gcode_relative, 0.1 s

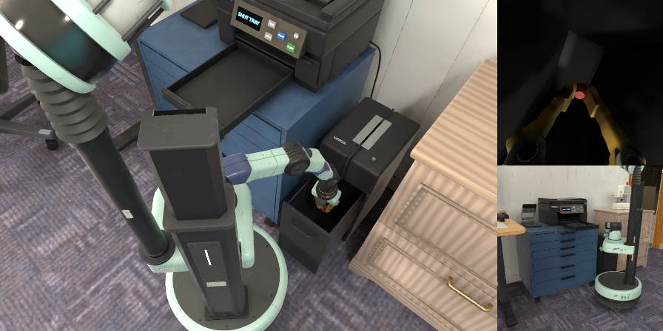R 189 -358 293, 7 -11 -99, -60 -80 4, 15. Camera -398 -83 1388, 58 -1 -81, -5 -100 -2

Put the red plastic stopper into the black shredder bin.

G91 G1 X0.0 Y0.0 Z-8.8 A0.0 B0.0 C0.0 S0.0
